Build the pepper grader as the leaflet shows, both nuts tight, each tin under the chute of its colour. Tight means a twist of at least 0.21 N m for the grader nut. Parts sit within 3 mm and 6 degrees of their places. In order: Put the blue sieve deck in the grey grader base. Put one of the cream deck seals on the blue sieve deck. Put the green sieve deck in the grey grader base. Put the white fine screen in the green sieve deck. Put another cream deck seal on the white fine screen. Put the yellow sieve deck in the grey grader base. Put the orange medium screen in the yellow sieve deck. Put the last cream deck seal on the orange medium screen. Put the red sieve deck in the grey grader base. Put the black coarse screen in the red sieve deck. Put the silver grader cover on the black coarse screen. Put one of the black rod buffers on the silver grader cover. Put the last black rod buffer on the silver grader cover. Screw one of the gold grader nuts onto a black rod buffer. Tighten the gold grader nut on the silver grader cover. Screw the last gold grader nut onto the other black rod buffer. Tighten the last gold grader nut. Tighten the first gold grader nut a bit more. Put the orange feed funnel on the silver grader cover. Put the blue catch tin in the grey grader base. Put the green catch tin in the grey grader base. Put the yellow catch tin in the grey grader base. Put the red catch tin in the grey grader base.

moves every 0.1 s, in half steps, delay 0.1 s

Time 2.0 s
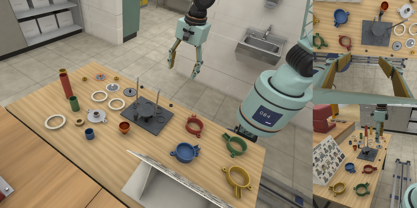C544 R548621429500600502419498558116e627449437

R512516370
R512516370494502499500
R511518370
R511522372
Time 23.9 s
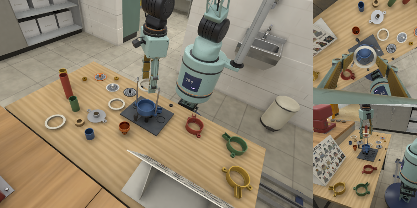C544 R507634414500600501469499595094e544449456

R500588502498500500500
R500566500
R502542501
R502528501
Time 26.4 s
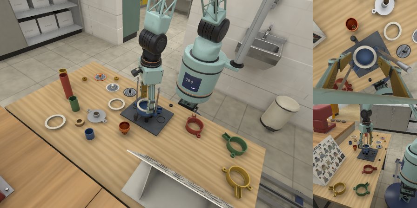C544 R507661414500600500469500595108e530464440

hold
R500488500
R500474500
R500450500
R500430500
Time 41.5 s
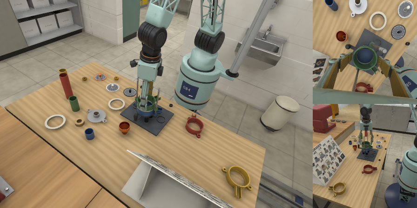C544 R506655414501600500520500598107e544467457

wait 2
R500486500
R497470503
R483448508
R465440516
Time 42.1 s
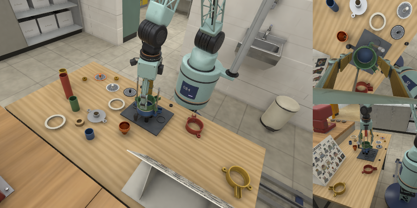C544 R506651415500600500520500598107e547465461

R434460534
R405496551
R394522564
R400528573
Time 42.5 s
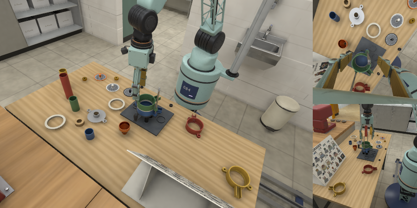C544 R490645423501600499520501598107e539465468

R407532577
R411534583
R417536592503502505500
R424536594
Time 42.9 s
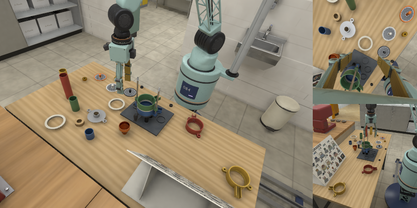C544 R470652439503600498520501598107e523470475

R431538600
R440536604
R450536602
R459534590
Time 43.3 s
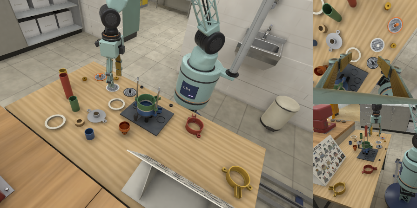C544 R456660461502600498520502598107e511475485

R473536568505500505500
R482536545
R491530525
R496524511
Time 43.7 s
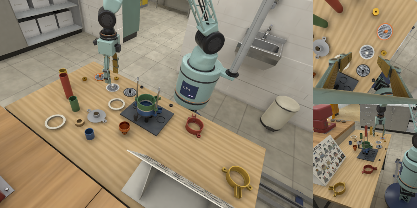C544 R450667473501600498520501598107e503479489

R501514504
R500510502
R498506500
hold
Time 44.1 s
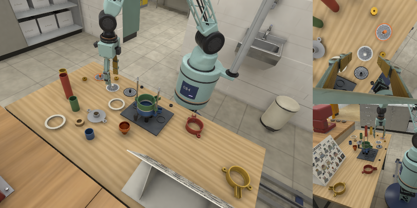C544 R450670474500600500520500598107e502480489

hold
hold
R500516500500500500460
R500534500500500500460
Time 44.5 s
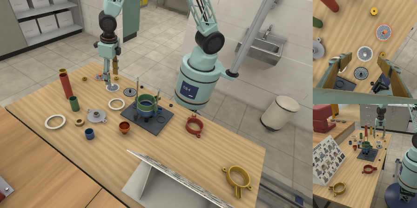C544 R450670474500600500520500598107e501481488

R500552500500500500460
R500556500500500500460
R502546500500500500460
R500530500500500500468
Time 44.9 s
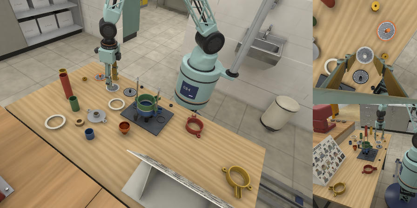C544 R450681474501600500520500598061e492488486

R500516502
R498510500
R502504500
R502502500
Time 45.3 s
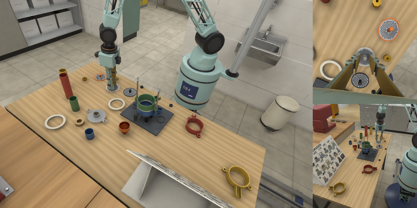C544 R450685474501600500520500598036e490490485

hold
hold
hold
R500500500500500500471
hold
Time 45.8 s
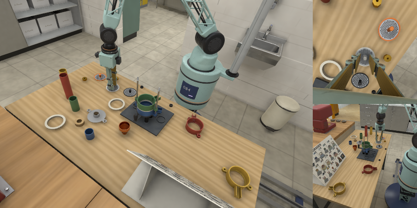C544 R450685474500600500520500598036e490490485

hold
hold
hold
hold
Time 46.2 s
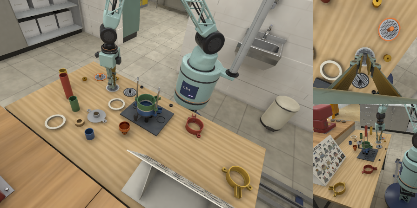C544 R450685474500600500520500598014e490490485

hold
hold
R500486500
R501470498
R508442492
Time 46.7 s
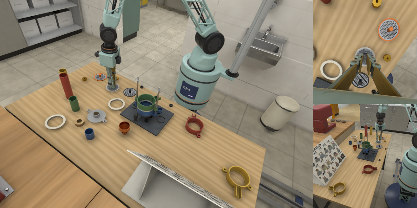C544 R450682474500600500520500598014e493488486

R513420485
R528404471
R539400458
R547400448
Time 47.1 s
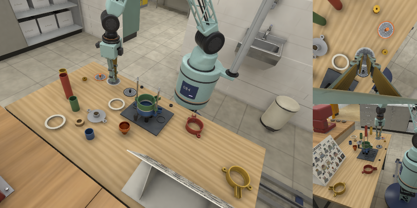C544 R455663468499600500520500598014e511475486

R551402445
R552404442
R552404442
R552404442
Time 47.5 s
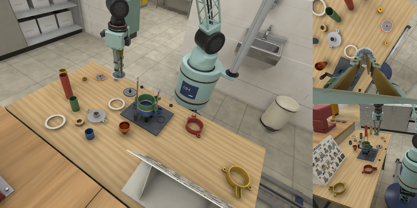C544 R467642457498600501520499598014e533463485

R552404442
R552406442
R554408440
R557414435
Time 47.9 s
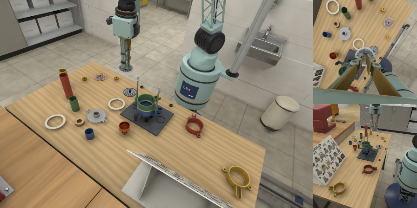C544 R478621444498600501520499598014e553455488

R564426430
R572456421
R578482414
R581504407
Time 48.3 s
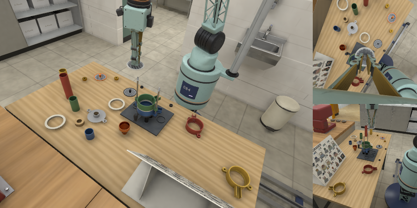C544 R493610428498600502520499598014e565453487

R578520414
R557560437
R531598466
R511612485
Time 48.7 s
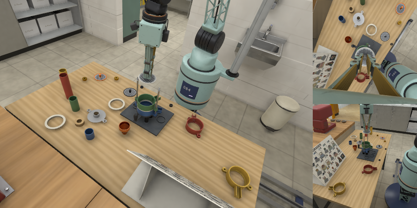C544 R506622415499600502520498598014e563455477

R505602495
R502580500
R500560500
R500538502
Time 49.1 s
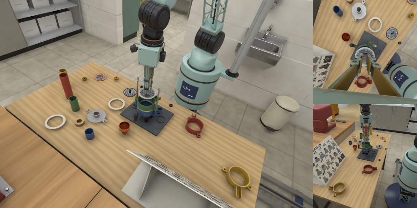C544 R506640414501600501520499598014e553461466

R500526500
R500516500
R500510500
hold
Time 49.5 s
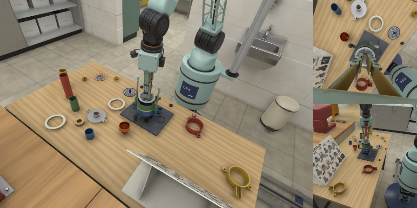C544 R506644414500600500520500598014e551462464

R500502500
hold
hold
hold
R500508500
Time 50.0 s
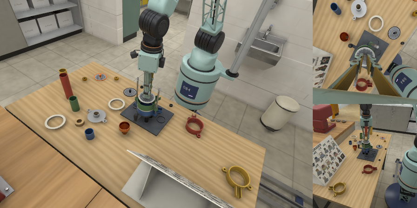C544 R506644414500600500520500598014e551462464

R500518500
R498526499
R500528500
R500528500
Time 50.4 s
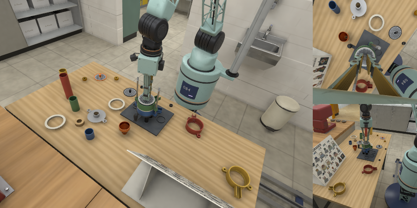C544 R506649414501600500520499598014e547465460

R500528500
R500524500
R500522500
R500514500
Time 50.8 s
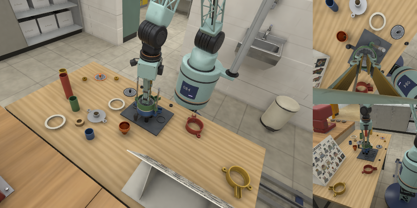C544 R506655414501600500520500598014e544467457

R500508500
hold
R500502500
hold
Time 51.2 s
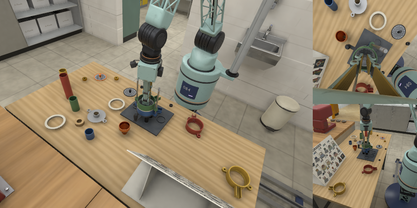C544 R506656414500600500520500598014e543468456

hold
hold
R500500500500500500515
hold
hold
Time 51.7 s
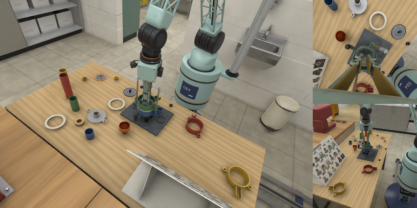C544 R506656414500600500520500598017e543468456

hold
hold
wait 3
R500486500500500500503
R500470498
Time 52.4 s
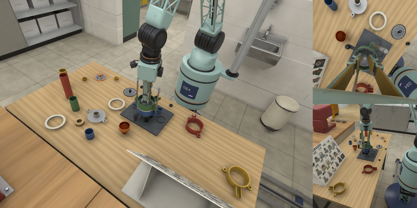C544 R506656414501600500520500598029e544467456

R496442493
R487430480
R463448449502496500500
R438486418501494498500
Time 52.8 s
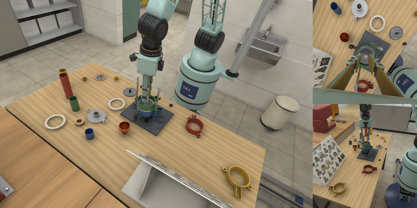C544 R504643411500600500520500598032e549464461

R421508401501494498500
R416510407500494500500
R410516414499494502500
R402526424497494503500
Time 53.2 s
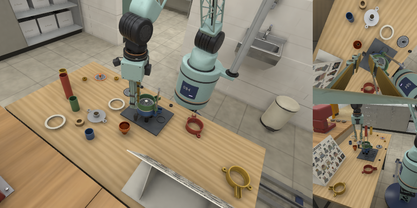C544 R488644391502600502515498599032e537474448

R397530436495494503500
R392532443495492503500
R386534453497492503500
R382534462497492505500
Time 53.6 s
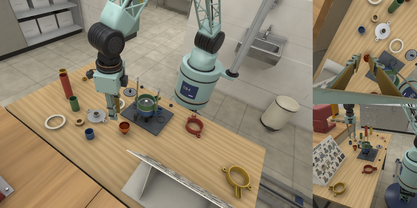C544 R466650378502600502510498600032e522487438

R380534477495492505500
R379532492495492505500
R378532506497494505500
R378534516497494505500
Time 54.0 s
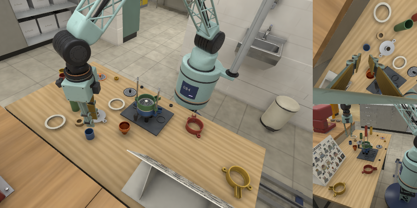C544 R441656374503600501504499600032e506501435

R380532530497492507500
R382530540497492507500
R386528549497494505500
R390528557497496505500
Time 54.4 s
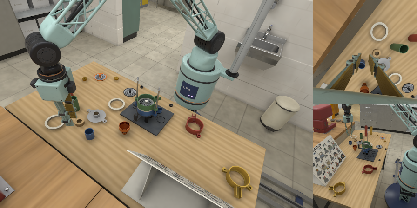C544 R416662380502600501499499600032e491513438

R398530557499496504500
R411530552499494506500
R433532540
R455532527
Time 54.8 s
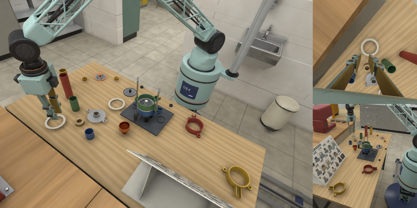C544 R396668391502600500495500600032e479522444

R475530514501498504500
R487526507
R495514503
R499510502
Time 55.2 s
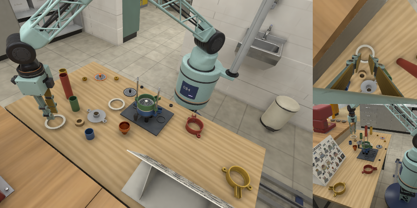C544 R391673394501600500494500600032e476526444

R500506500
hold
hold
hold
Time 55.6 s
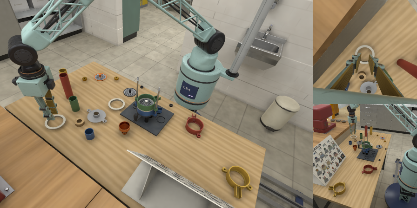C544 R391674394500600500494500600032e476526444

R500504500500500500540
R500510500500500500540
R500514500500500500540
R500514500500500500540
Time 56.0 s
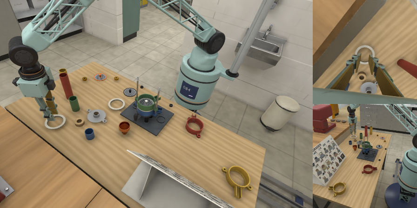C544 R391676394500600500494500600043e476527444

R500512500500500500540
R500512500500500500540
R500512500500500500540
R500514498498500500529
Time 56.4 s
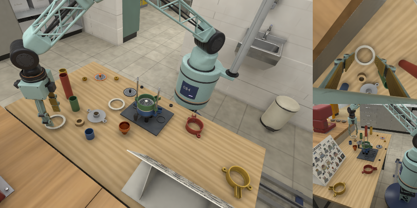C544 R391679394500600500494500600100e475528443

R500520498
R500524500
R500526500
R500522500
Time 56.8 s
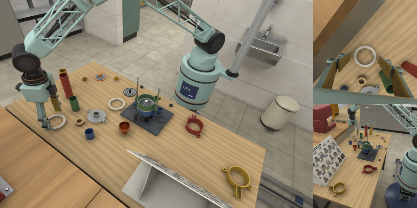C544 R391683394500600500494500600114e474531443

R500516500
R500508500
R500502500
hold
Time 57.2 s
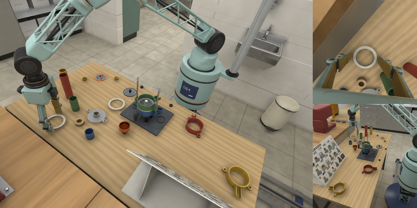C544 R391686394500600500494500600114e473532442

hold
hold
R500500500500500500472
hold
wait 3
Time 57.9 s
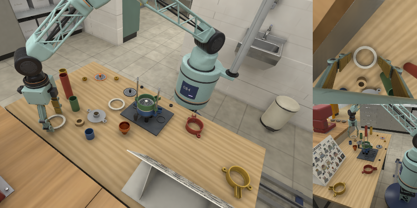C544 R391686394500600500494500600098e473532442

hold
hold
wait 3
R500488500
R500470500
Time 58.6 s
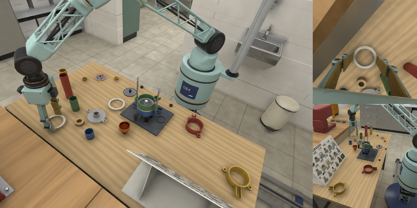C544 R391686394500600500494500600094e473531442

R502440500
R506416501
R519396504
R539392507
